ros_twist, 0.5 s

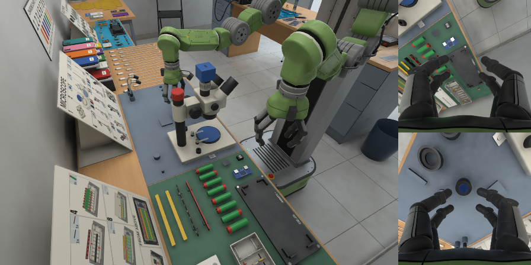R 656 -129 74, 0 0 -100, 71 70 0, 46, tips 18 -31 146, 18 31 147, -18 31 146, -18 -31 146. L 527 343 200, -1 0 -100, -86 50 1, 59, tips 18 38 147, 18 -37 147, -18 -38 147, -18 38 147. Base. Camera 892 616 614, -31 -65 -70, -90 43 0

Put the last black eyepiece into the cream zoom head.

right_twist: {linear: {x: -0.002, y: 0.000, z: -0.052}, angular: {x: 0.00, y: -0.01, z: 0.00}}
right_gripper: {position: 0.046}
right_thumb: {thumb_x: 0.000, thumb_y: 0.000, thumb_z: 0.000}
right_index: {index_x: 0.000, index_y: 0.000, index_z: 0.000}
right_middle: {middle_x: 0.000, middle_y: 0.000, middle_z: 0.000}
right_ring: {ring_x: 0.000, ring_y: 0.000, ring_z: 0.000}
left_twist: {linear: {x: 0.000, y: 0.000, z: 0.000}, angular: {x: 0.00, y: 0.00, z: 0.00}}
left_gripper: {position: 0.059}
left_thumb: {thumb_x: 0.000, thumb_y: 0.000, thumb_z: 0.000}
left_index: {index_x: 0.000, index_y: 0.000, index_z: 0.000}
left_middle: {middle_x: 0.000, middle_y: 0.000, middle_z: 0.000}
left_ring: {ring_x: 0.000, ring_y: 0.000, ring_z: 0.000}
cmd_vel: {linear: {x: 0.000, y: 0.000}, angular: {z: 0.000}}
